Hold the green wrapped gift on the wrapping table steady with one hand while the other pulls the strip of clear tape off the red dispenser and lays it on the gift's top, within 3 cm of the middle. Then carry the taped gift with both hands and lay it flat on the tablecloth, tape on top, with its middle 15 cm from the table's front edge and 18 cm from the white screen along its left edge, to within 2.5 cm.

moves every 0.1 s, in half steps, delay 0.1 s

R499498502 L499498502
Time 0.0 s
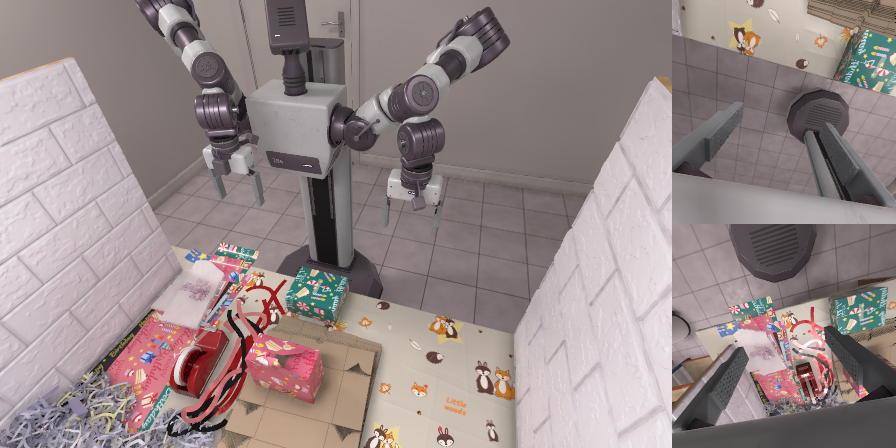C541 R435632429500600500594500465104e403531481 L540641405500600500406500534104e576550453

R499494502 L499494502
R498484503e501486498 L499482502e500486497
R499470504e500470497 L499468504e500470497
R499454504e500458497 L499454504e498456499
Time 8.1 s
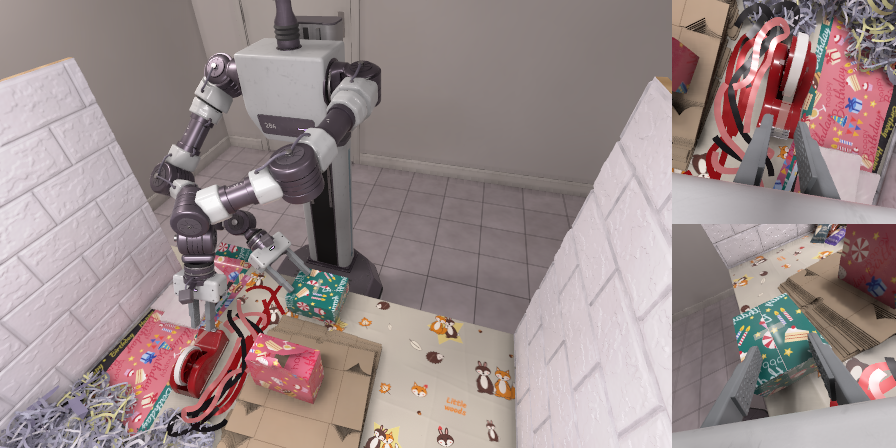C541 R472680397569551449441500419060e371642471 L415679363490591459403500525028e478595401

hold
L504496501
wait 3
R500514503 L504512495
R500510503 L503526490
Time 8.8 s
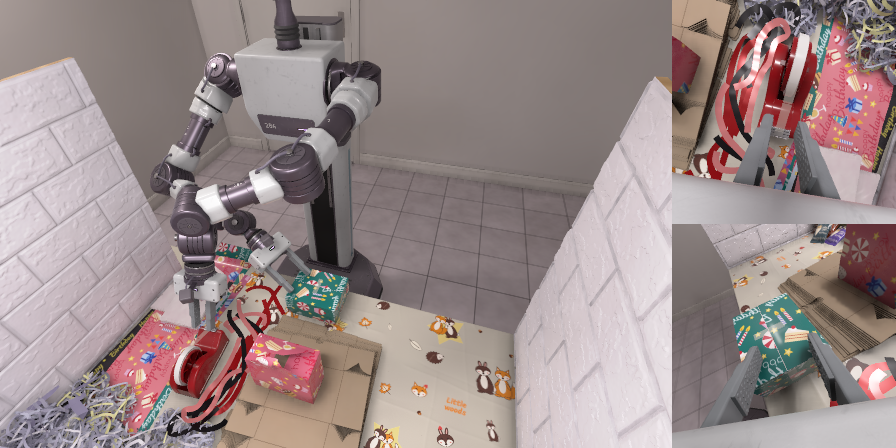C541 R472680397569551449441500419060e371642471 L415679363490591459403500525028e479595401

L503530487
L500520490
L501510496
hold
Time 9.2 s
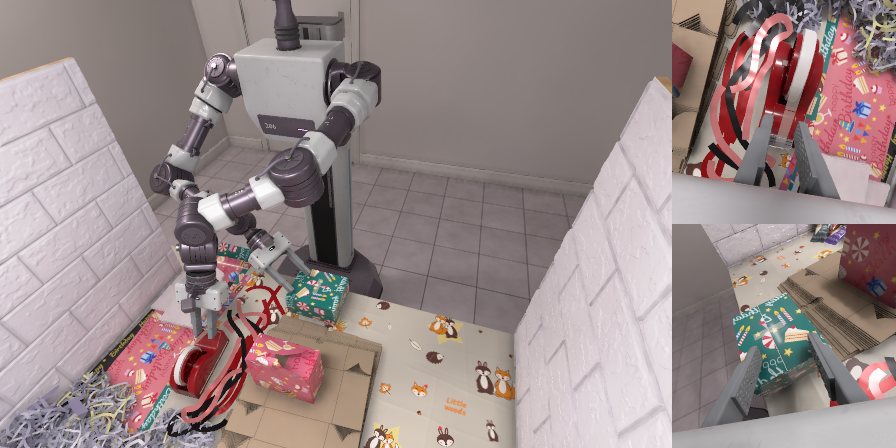C541 R472680397569552449441500419060e371641471 L415684360490591460403500525028e478598402

hold
L502498501498500499472
hold
hold
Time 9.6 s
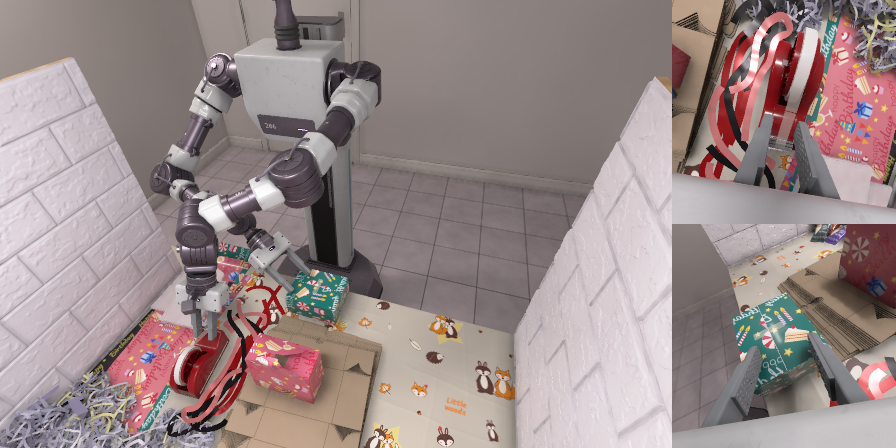C541 R472680397569552449441500419060e371641471 L415685360490591459403501525027e477599402

hold
hold
hold
hold
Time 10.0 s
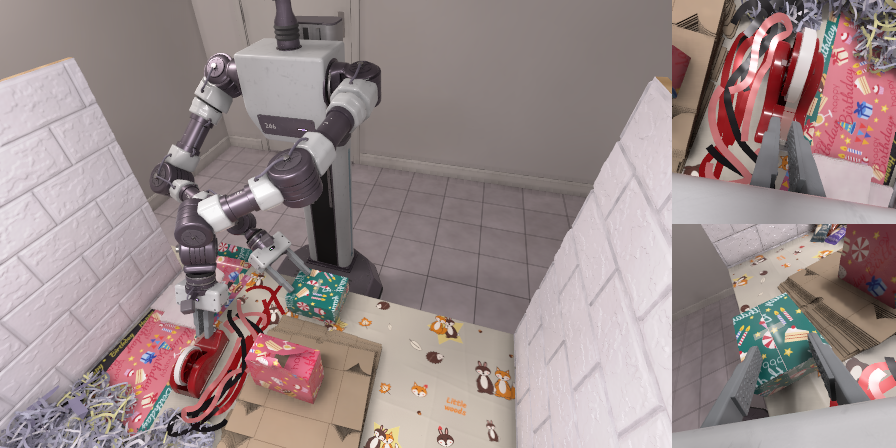C541 R472680397569552449441500419060e371641471 L415685360490591459403501525012e477599402

hold
hold
hold
L505492504
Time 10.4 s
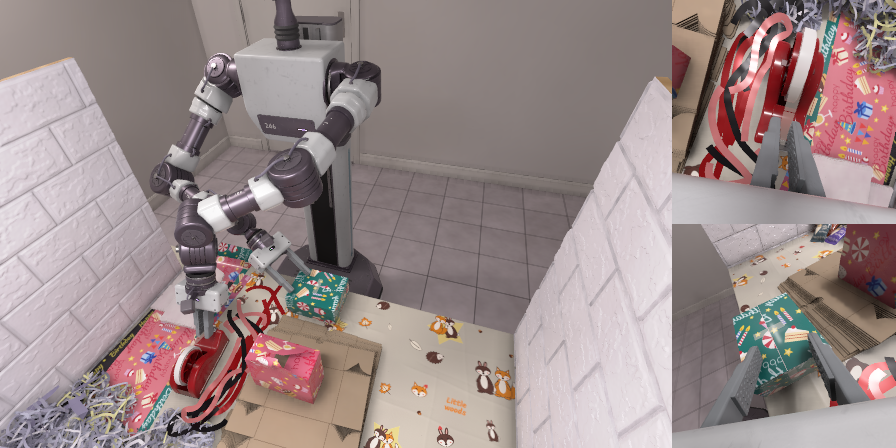C541 R472680397569552449441500419060e371641471 L415685360490591459403501525011e477599402

L505486507
L505476509
L504472514
L506462518
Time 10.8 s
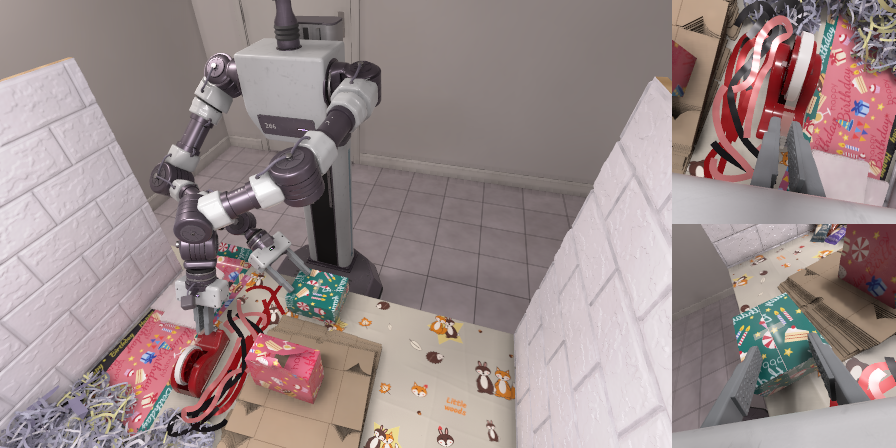C541 R472680397569552449441500419060e371641471 L415681362490591459403501525011e479597401

L507450523
L507442526
L507444526
L506464515e504474495
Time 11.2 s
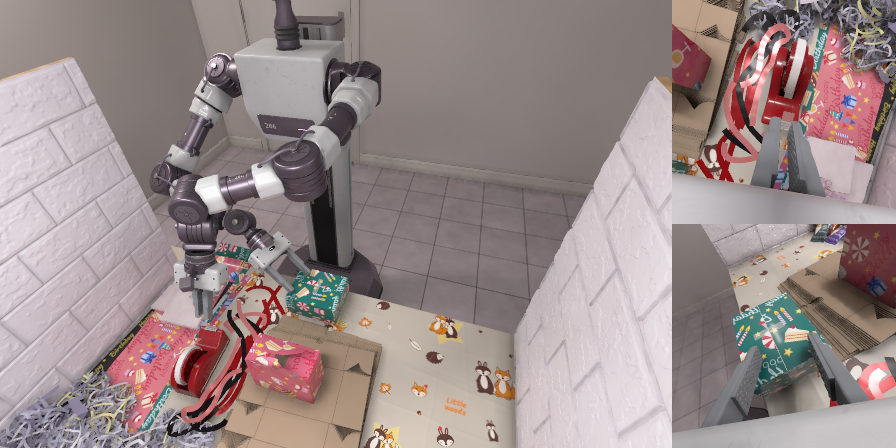C541 R472680397569552449441500419060e371641471 L416672366490590459403500525010e481593400

L504484508
hold
hold
hold
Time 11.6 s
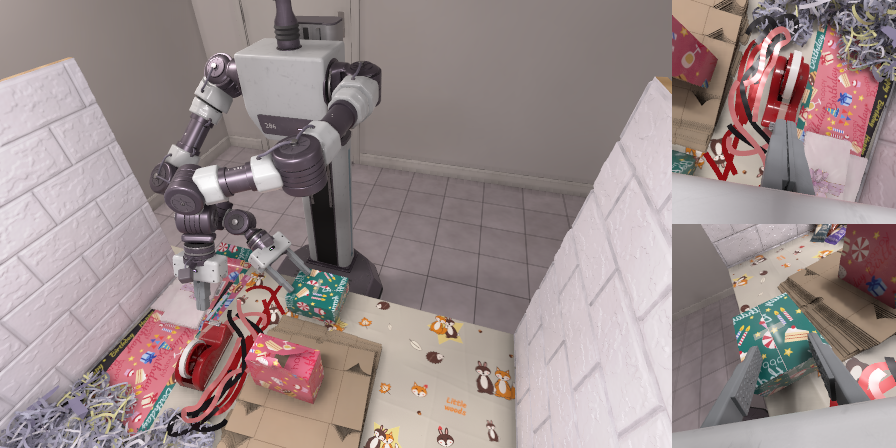C541 R472680397569552449441500419060e371641471 L417669367490591459403501525000e481589399

R502500501500500500500 L502498501
hold
hold
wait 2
L503506502500500500528
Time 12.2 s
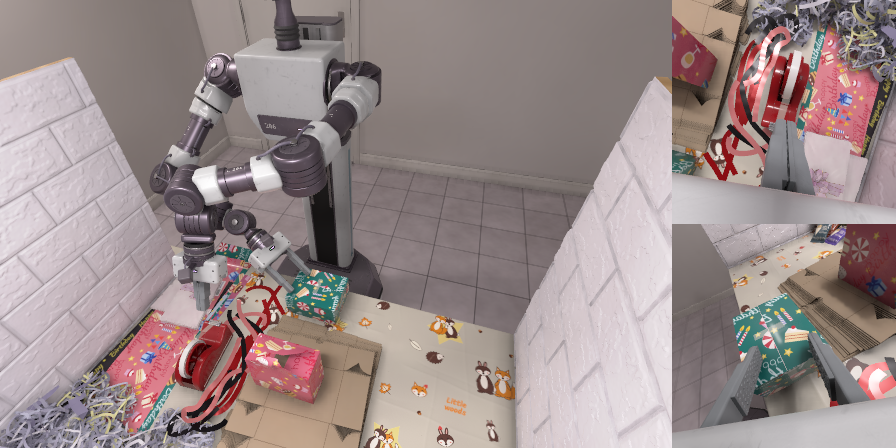C541 R472680397569551449441500419060e371642471 L417669367490591459403501525000e481589399

R502502501 L503514502
R502502501502500501500 L503522502500502500500
R502504501 L502524501499504502500
L503526500
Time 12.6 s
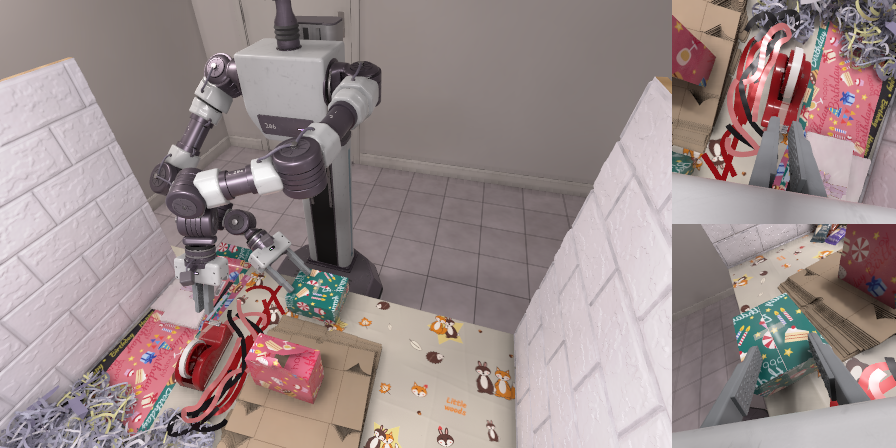C541 R472680397569552449441500420061e371641471 L417671367490591459403501525018e481591399

R502506501502500501500 L502526501
L502524504500502500500
R502508501 L500518503
R502508501502500504500 L502510501502502501500
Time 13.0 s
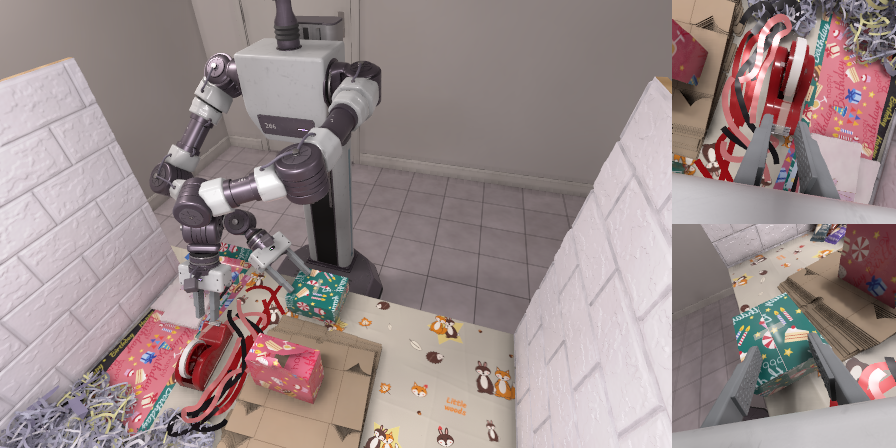C541 R472680397569552449441500420060e371641471 L417677367489591459404500527028e482595400

hold
R502510501
hold
hold
L502514494500498500500
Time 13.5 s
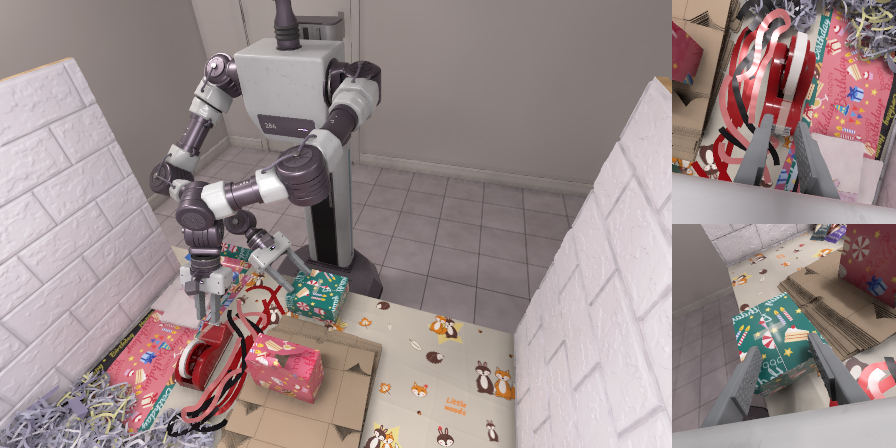C541 R472680397568553450441500419060e371641470 L417678367488591460404500528028e482595399

L503528487500496500500
L501532486
L499522489
L501512496
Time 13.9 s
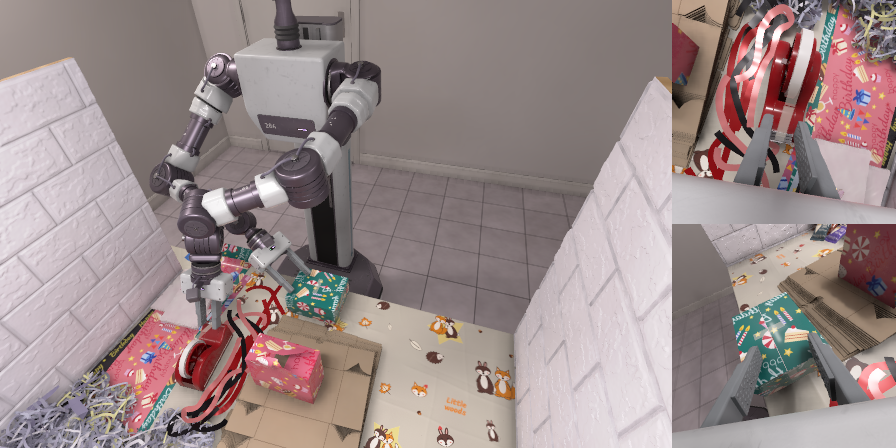C541 R472680397568553450441500419060e371641470 L416683365489591460403500526028e481599401

hold
L503498500
L503498500499500502472
hold
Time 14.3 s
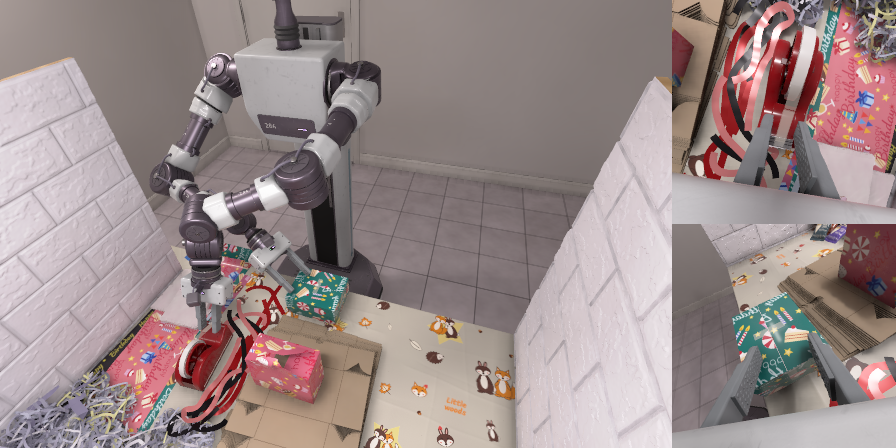C541 R472680397569553449441500419060e371641470 L416684364489591459403500526028e481599401

hold
hold
hold
hold
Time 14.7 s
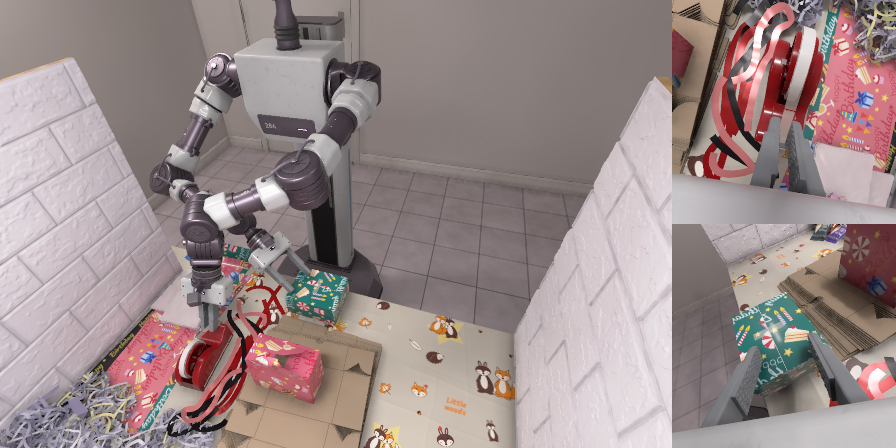C541 R472680397569552449441500419060e371641470 L416684364489591459403500526012e481599401

hold
hold
hold
hold
L503494502
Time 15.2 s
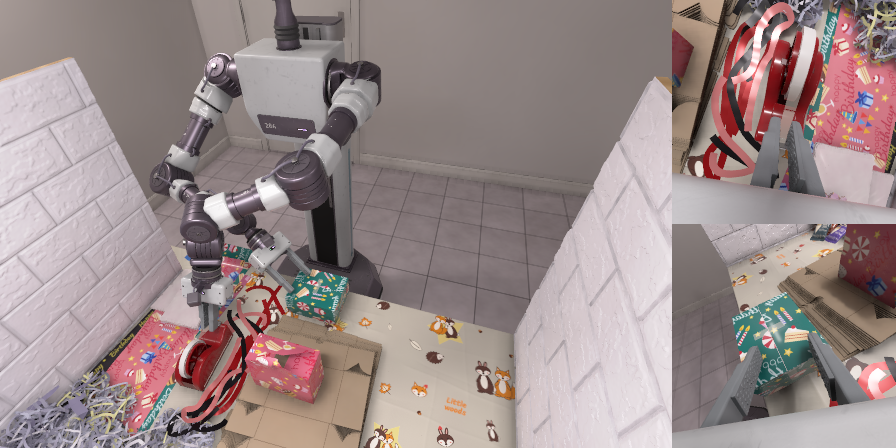C541 R472680397569552449441500419060e371641470 L416684364489591459403500526011e481599401

L503488505
L505480509
L506474512
L505460519
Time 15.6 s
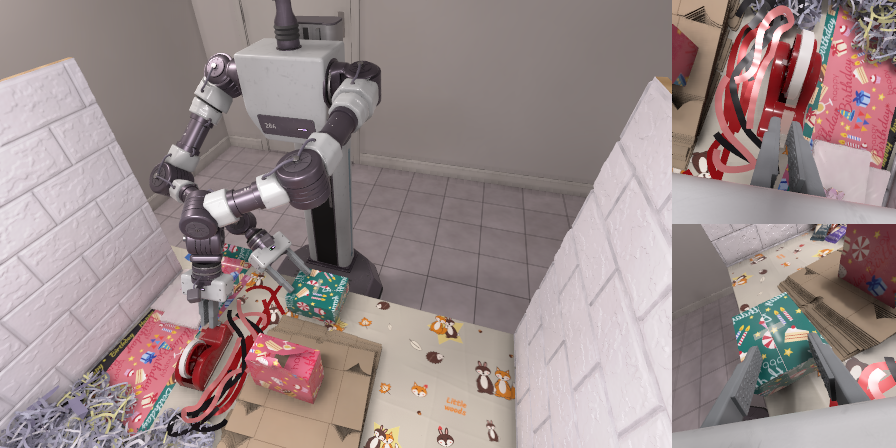C541 R472680397569553449441500419060e371641470 L417681366489590459403500526011e482598400

L506448525e499468494
L509442527e503462492
L509446525501500498500e499456494
L506464515
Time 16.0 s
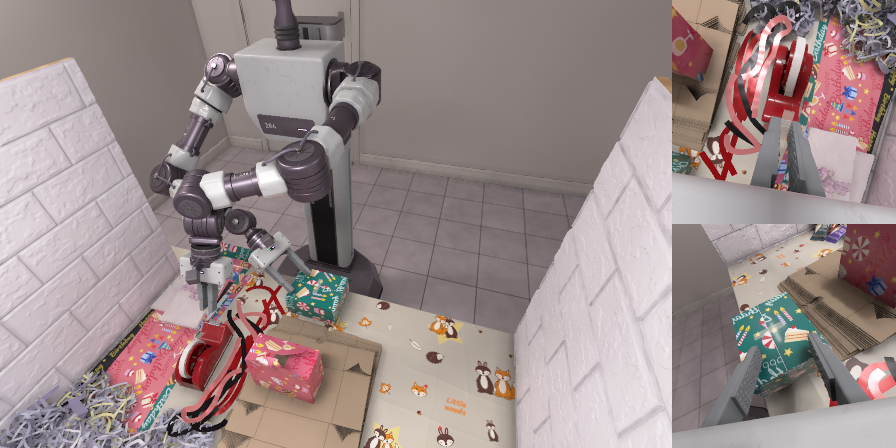C541 R472680397569552449441500419060e371641470 L418670371488590459403500526011e483590398

hold
hold
L503500500
hold
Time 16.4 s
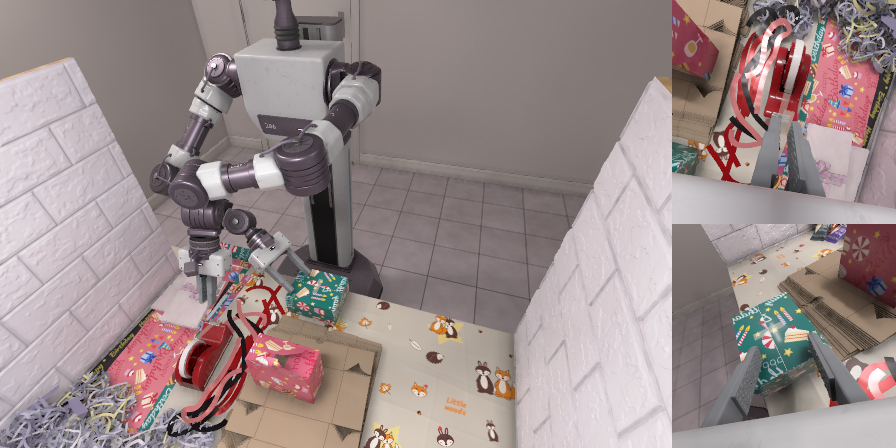C541 R472680397569553450441500419060e371641470 L418668371489591459403500526011e483588398

hold
L514498501501508498500e516488492
L529496502501518496500e531476486
L544492502503528492500e552478480
L553494504506534492500e560486481
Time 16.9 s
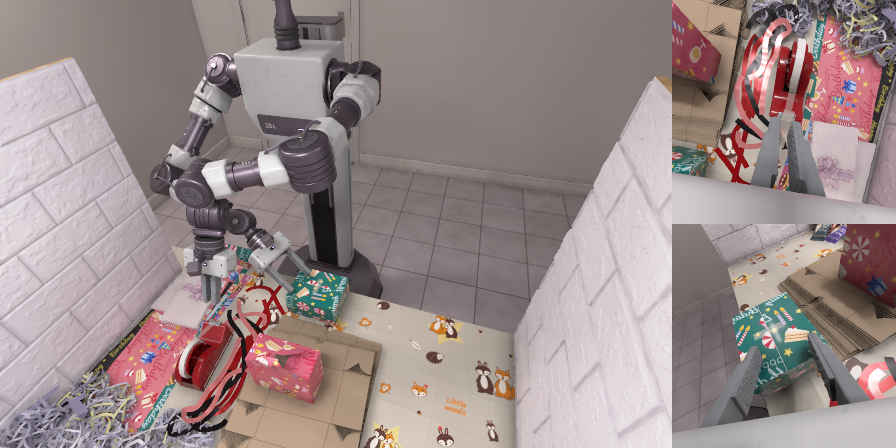C541 R472680397569552450441500419060e372641470 L422668372488591461406502534011e486586397

L556494503507536491500
L556492503506536489500
L556492503506536489500
L556492503505538491500
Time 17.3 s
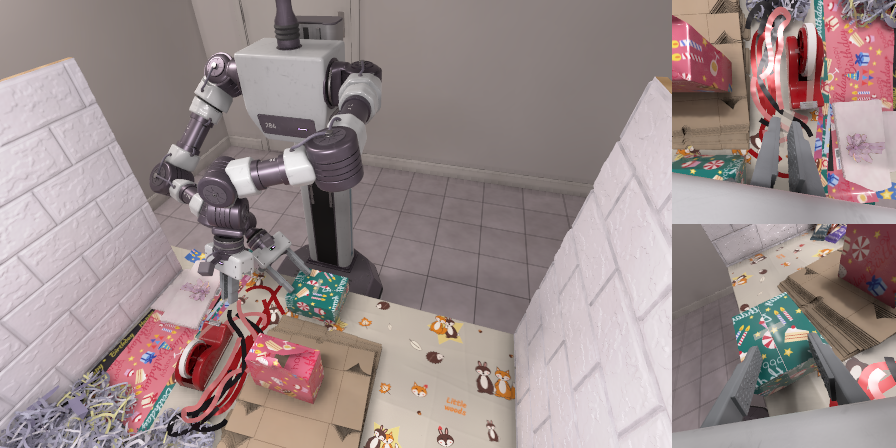C541 R472680397568553450441500419060e371641470 L434666372485594469420507559011e502582393

L558494505505538491500
L556496506506536489500
L555498508506536489500
L554500512506536489500
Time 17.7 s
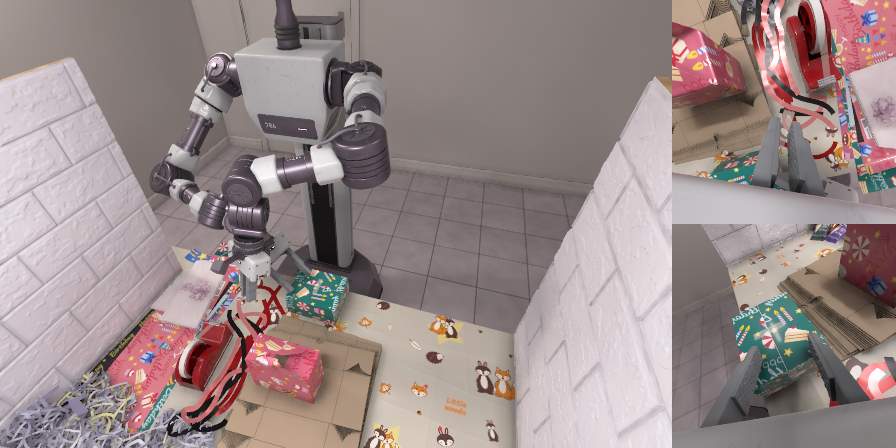C541 R472680397568553450441500419060e371641470 L445666373484596476439509579011e514580391

L553502516506536489500e543486501
L552504518506536489500
L553506524505536491500
L553510526505536491500
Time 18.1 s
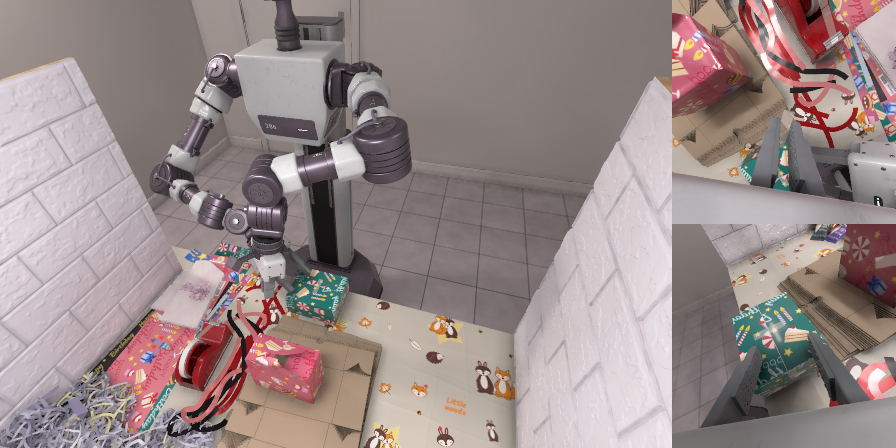C541 R472680397568553450441500419060e371641470 L456667376486598484462510592011e523578392

L552514534506538489500
L553518536506538489500
L552520538506536489500
L550520540506536489500
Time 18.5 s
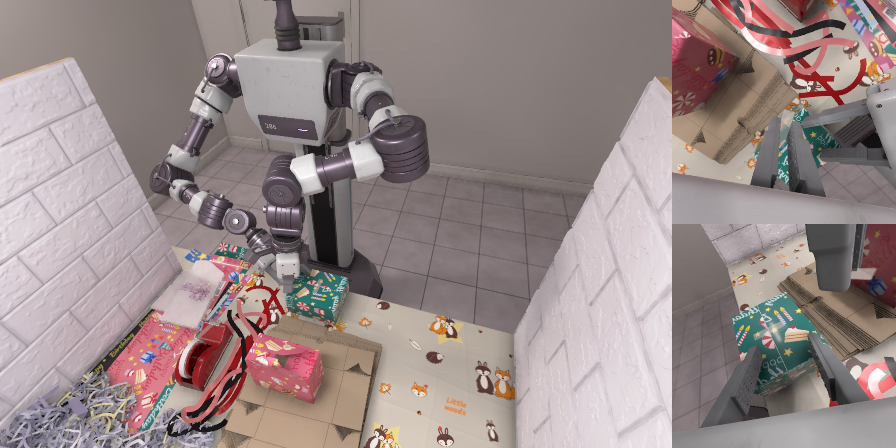C541 R472680397568553450441500419060e371641470 L466670382489599490486509599011e529579392

L549520541506536489500
L548520540506536492500
L549522538506536492500
L547524537506536489500
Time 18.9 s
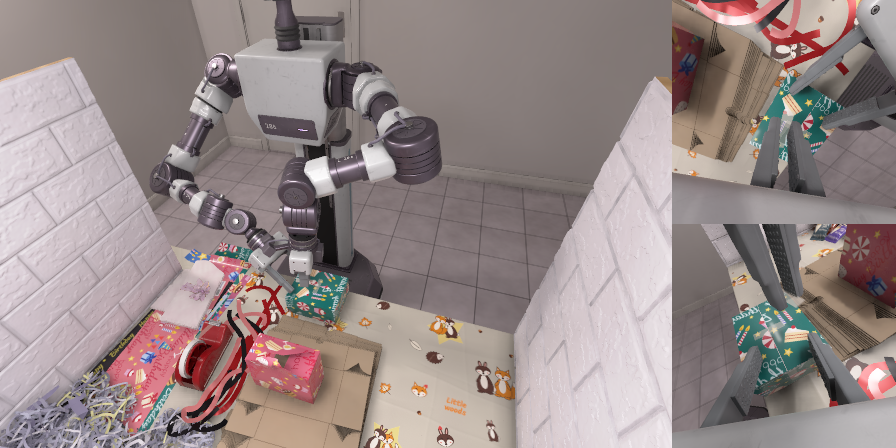C541 R472680397568553450441500419060e371641470 L477674391494600497515504599011e536581393

L535532527505530491500
L520540516503524492500e491516498
L509542507502516494500
L502536504500512497500
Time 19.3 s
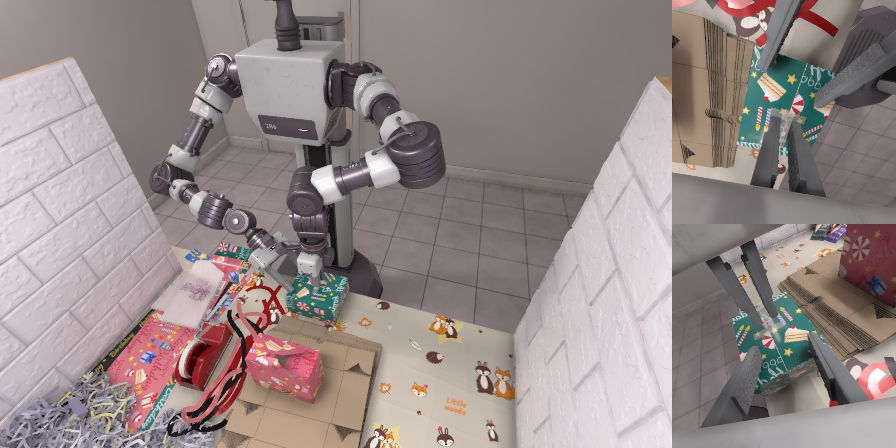C541 R472680397568553450441500419060e371641470 L482681395499600500532500595011e536583394

L502526501500506500500
L500516500500502500510
L500506500500498500508
hold
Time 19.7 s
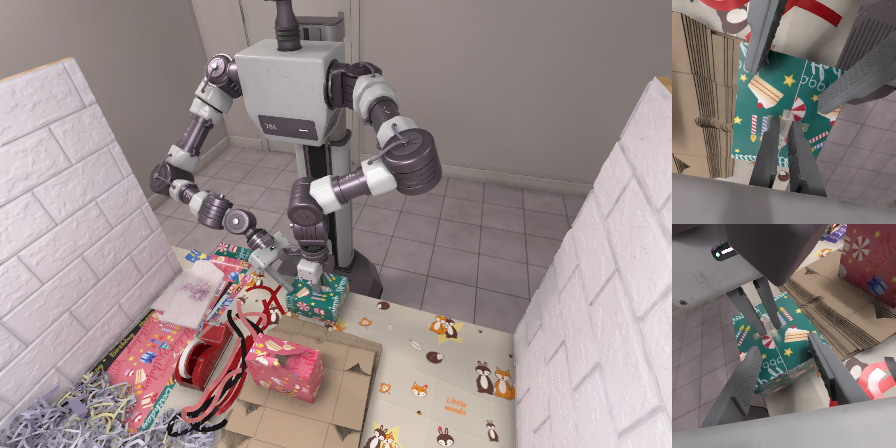C541 R472680397569553450441500419060e371641470 L482686395500600500535500594017e535587393

R500510500
L500504500
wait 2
L500496500
L500490500500500500491
L500490500500500500480
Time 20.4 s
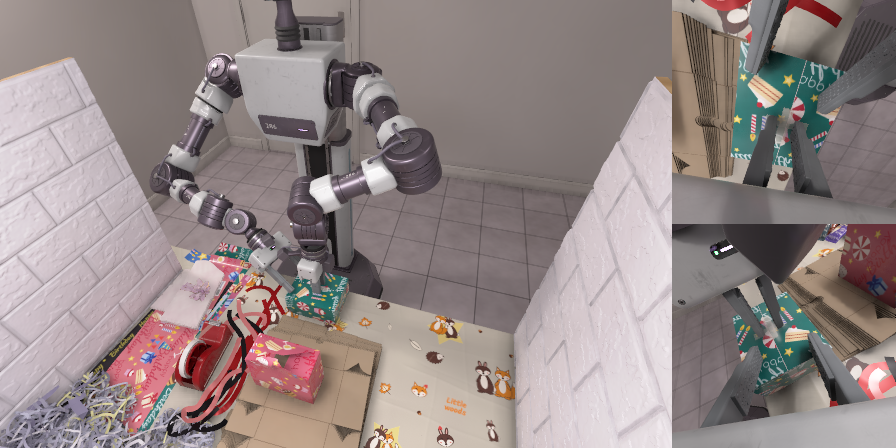C541 R472680397569553450441500419060e371641470 L482685395500600500535500594020e535586393

hold
hold
hold
hold
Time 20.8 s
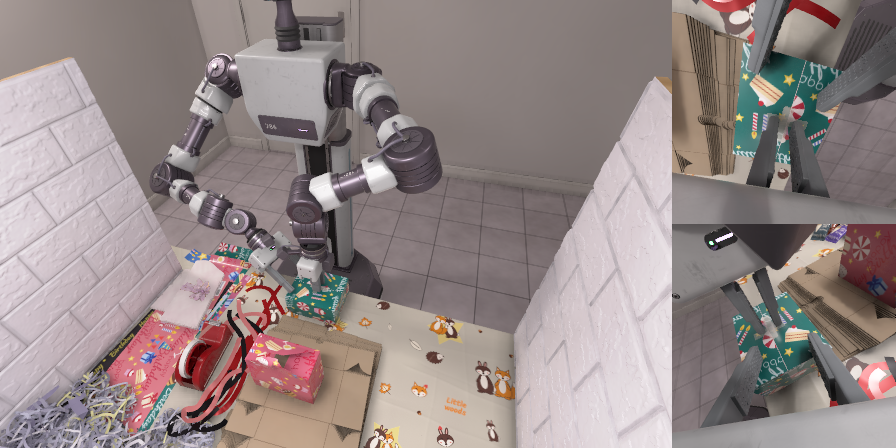C541 R472680397569553450441500419060e371641470 L482684395500600500535500594008e535586393

hold
hold
L499500502
L499510502
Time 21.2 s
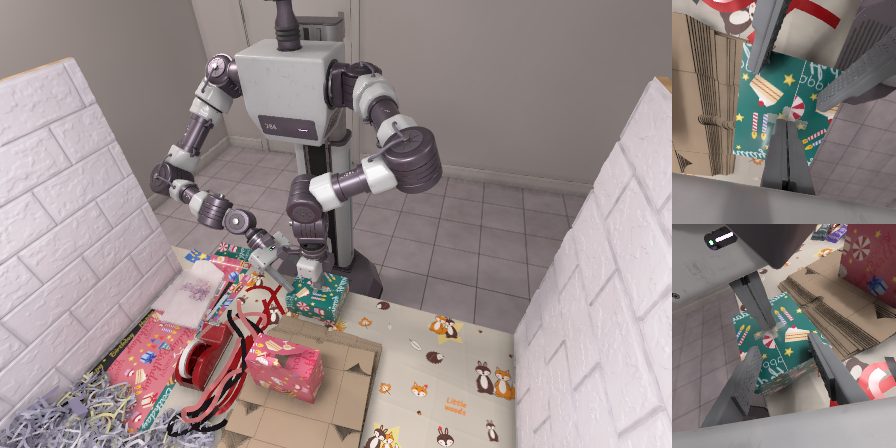C541 R472680397569553450441500419060e371641470 L482684395500600500535500594000e535586393

L500520500
L502518501
hold
hold
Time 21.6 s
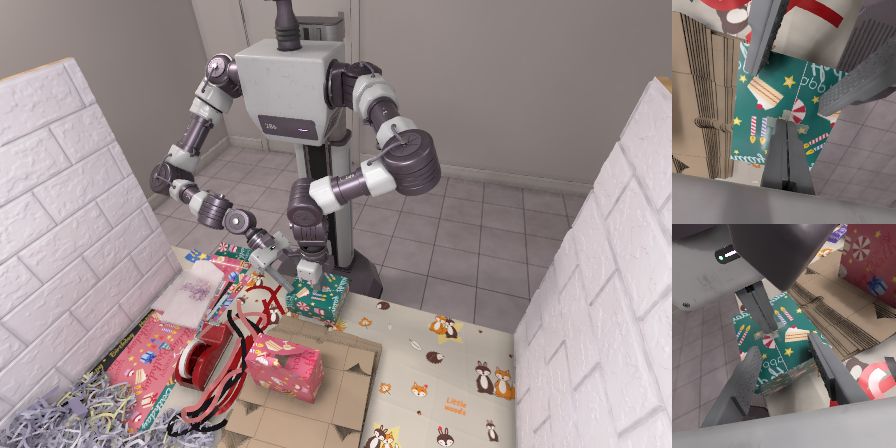C541 R472680397569553450441500419060e371641470 L482686395500600500535500594000e534587393

R500500500 L502490501
R499492502502500501500 L506474499499500502540
R489486507500492497500 L524462489489500504540
R479480514495480493500 L549464480478500508540
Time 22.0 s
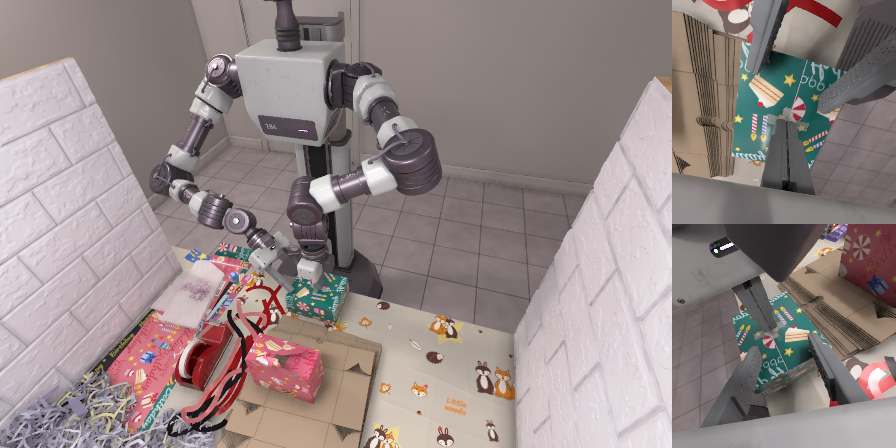C541 R472680397568553450441500419061e371641470 L482684395500600500535500594000e535586393

R470486519493472489500 L566472471469500511540
R466496521493468487500 L574482467464500513537e605496544
R467510520494472488500 L569498468467500512500
R475524516496478492500 L557518473474500510500
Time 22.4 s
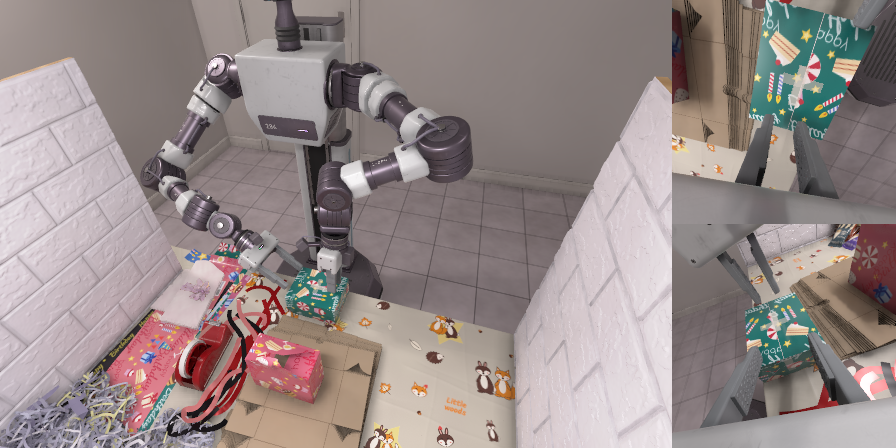C541 R465678401581546463458500409061e364636472 L496678388491597478534524591035e559584402

R487542510498488496500 L535548484483500505500
R496548502 L513566493
R499548502 L502568501
R499536502 L498554503
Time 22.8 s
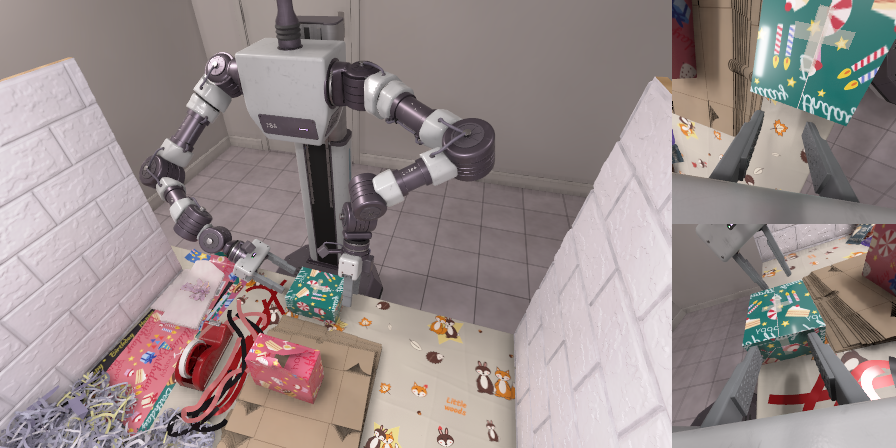C541 R463687402585543468465500406061e366638473 L503689385488594468533534588050e565593406

R499520504 L498528503
L499508502
hold
hold
